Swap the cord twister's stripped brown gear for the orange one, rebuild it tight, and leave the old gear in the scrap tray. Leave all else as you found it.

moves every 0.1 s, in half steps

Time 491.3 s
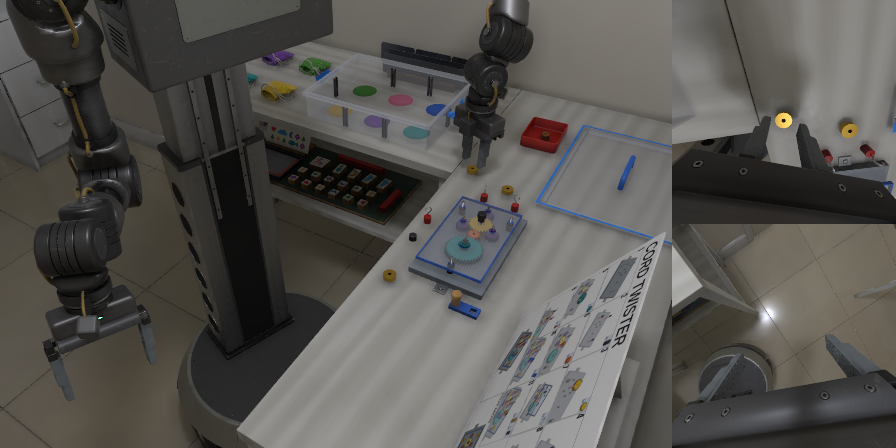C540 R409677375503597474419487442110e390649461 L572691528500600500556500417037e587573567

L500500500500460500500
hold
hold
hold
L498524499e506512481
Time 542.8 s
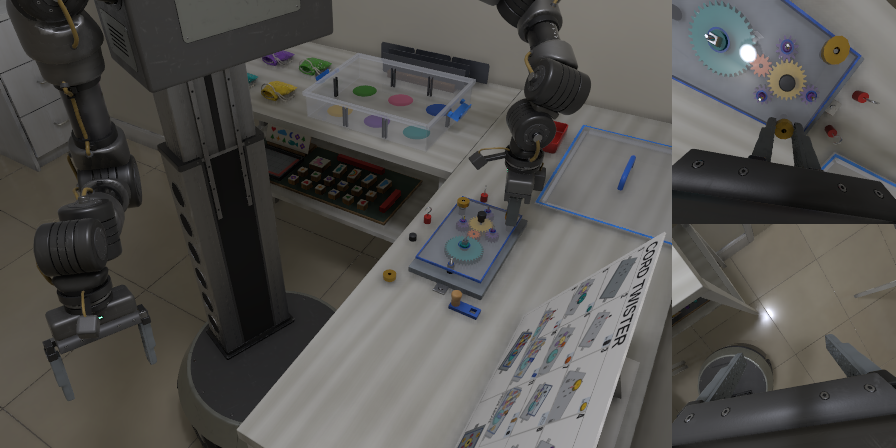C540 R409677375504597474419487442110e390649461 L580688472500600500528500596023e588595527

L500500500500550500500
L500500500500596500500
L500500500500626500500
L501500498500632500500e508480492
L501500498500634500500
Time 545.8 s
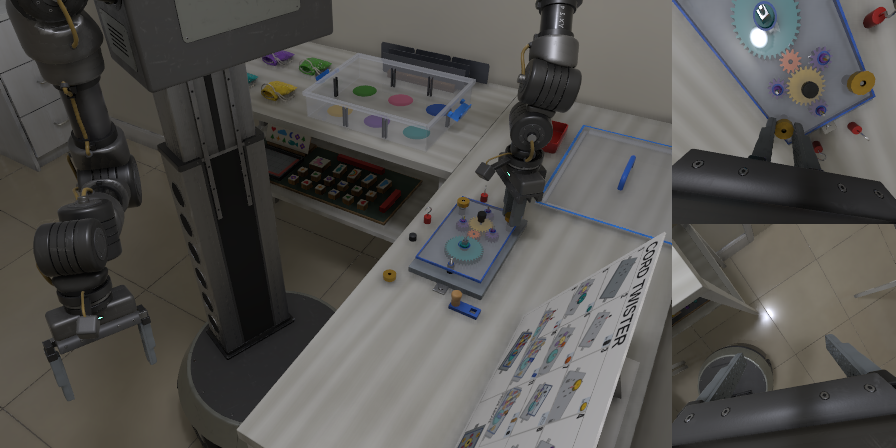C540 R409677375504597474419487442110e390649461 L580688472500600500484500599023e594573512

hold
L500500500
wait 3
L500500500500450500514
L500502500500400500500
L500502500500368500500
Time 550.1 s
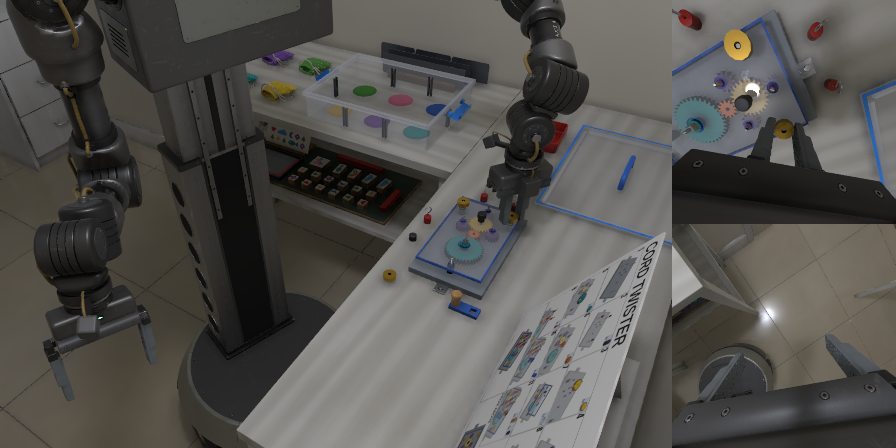C540 R409677375504597474419487442110e390649461 L580689472500600500598500520025e590592526

L500500500500634500500
L500500500500634500500e508480488
L500500500500632500500
L500500500500634500500
L500500500500634500500
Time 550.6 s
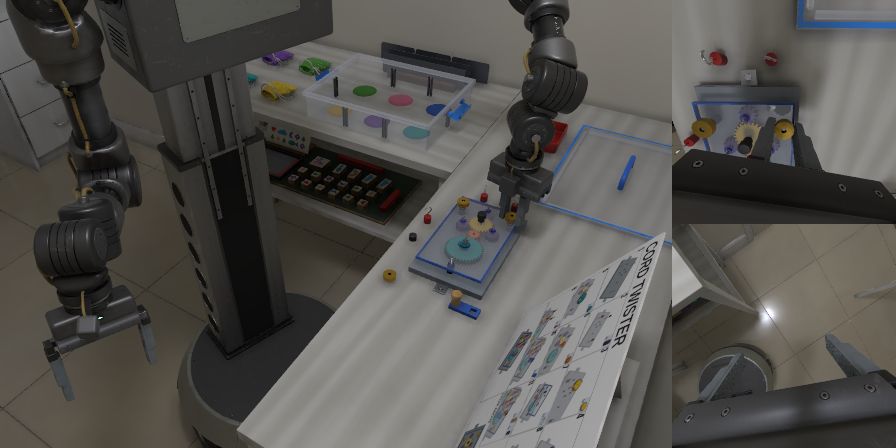C540 R409677375504597474419487442110e390649461 L580689472500600500569500428025e591588524

L498500499500634500500
L498500499500634500500e506482487
L498500499500634500500
L500500500500634500500
L500500500500634500500
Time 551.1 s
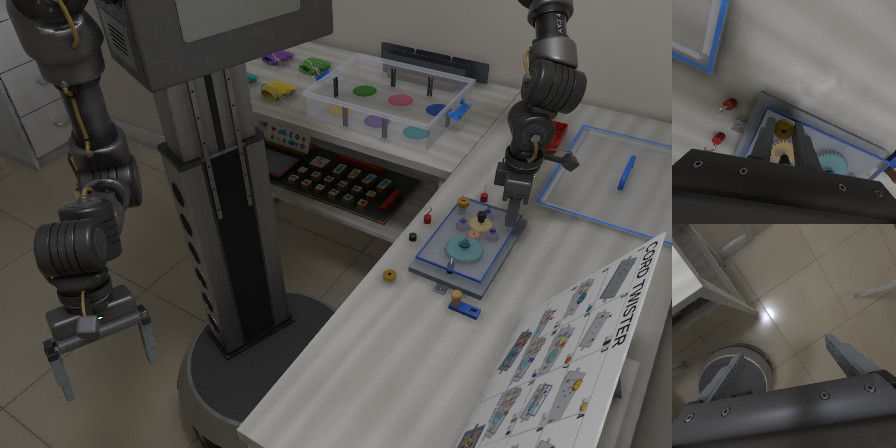C540 R409677375504597474419487442110e390649461 L580689472500600500455500411025e592585521

L500500500501634498500e505480483
L500500500501636498500
L500500500500636500500
L500500500500634500500
L500500500500634500500
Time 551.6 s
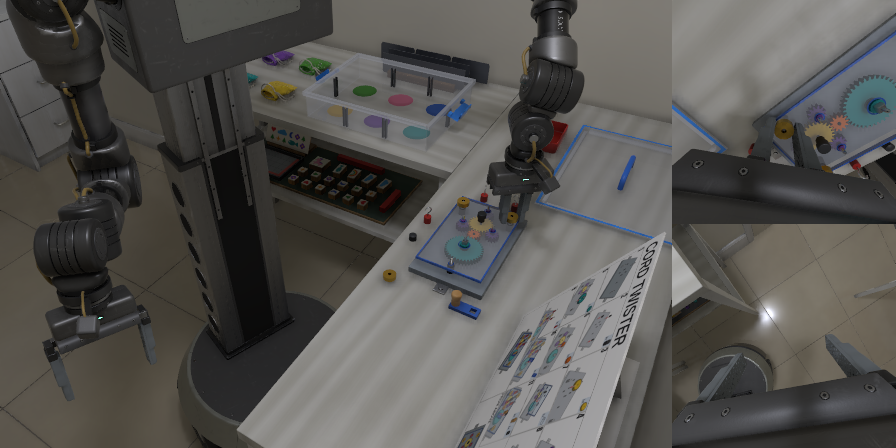C540 R409677375504597474419487442110e390650461 L580689472500600500400500491025e593580518

L500502500500634500500e503480479
L500502500500634500500
L500502500500634500500
L500502500500632500500
L500502500500624500500
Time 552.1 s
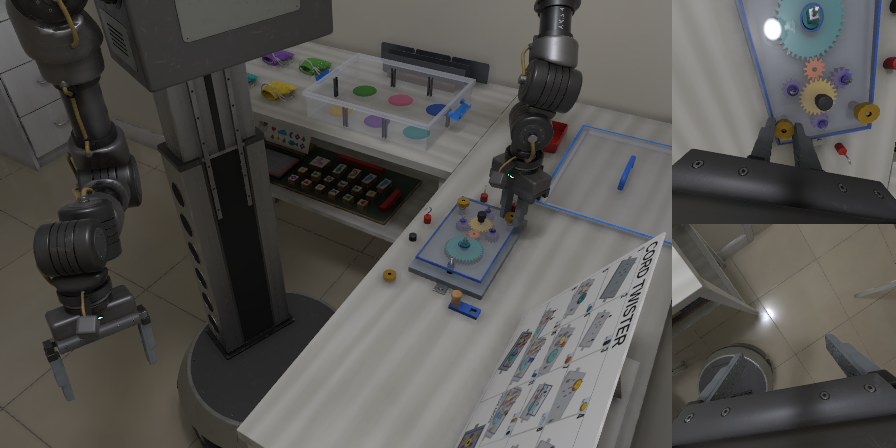C540 R409677375504597474419487442110e390649461 L580689472500600500458500591025e594576514

L500502500500584500500
L500502500500540500500
hold
hold
hold
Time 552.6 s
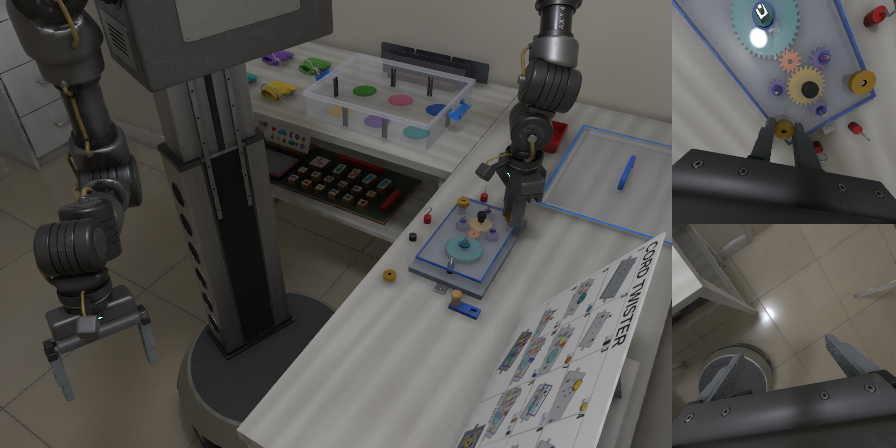C540 R409677375504597474419487442110e390649461 L580689472500600500484500599025e594574512

L500502500500448500512e499504502
L500500500500398500500
L500500500500370500500
L500500500500364500500
L500500500500366500500
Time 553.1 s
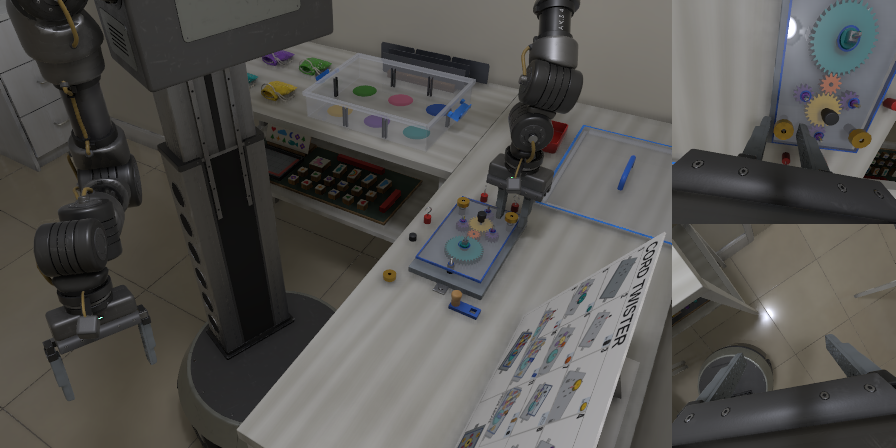C540 R409677375503597474419487442110e390649461 L580689472500600500415500552037e594577515

L500500500500364500500
L500500500501368498500e497516512
L500500500501368498500
L501500498500366500500
L500500500500366500500
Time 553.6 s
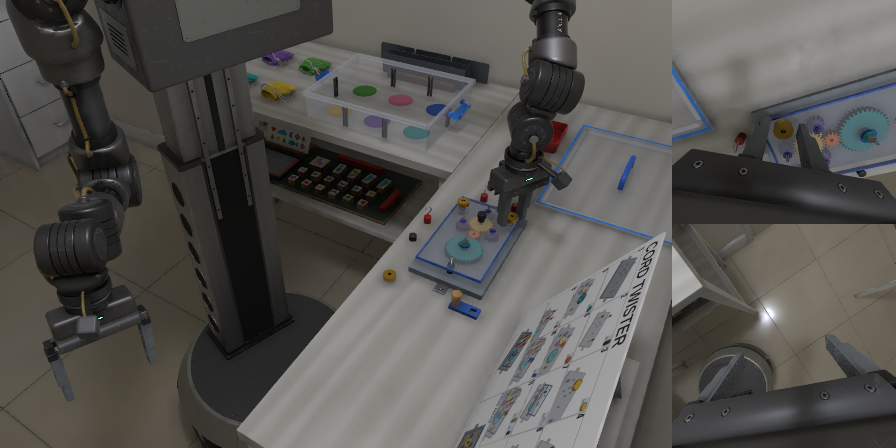C540 R409677375504597474419487442110e390649461 L580689472500600500416500446037e593582519

L500500500500364500500
L500500500500366500500e496516509
L500500500500366500500
L500500500500366500500
L500500500500366500500
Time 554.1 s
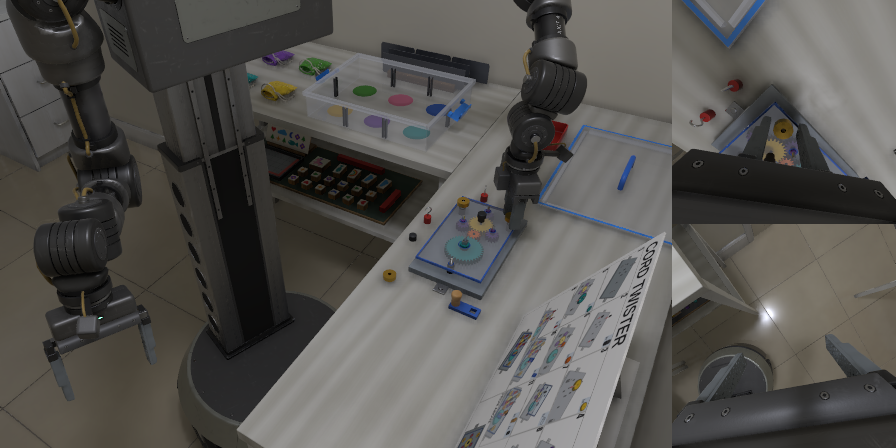C540 R409677375504597474419487442110e390649461 L580689472500600500512500401037e592586522

L499500502500366500500e496512509
L499500502500366500500
L500498500500368500500
L501500498500366500500
L500500500500366500500
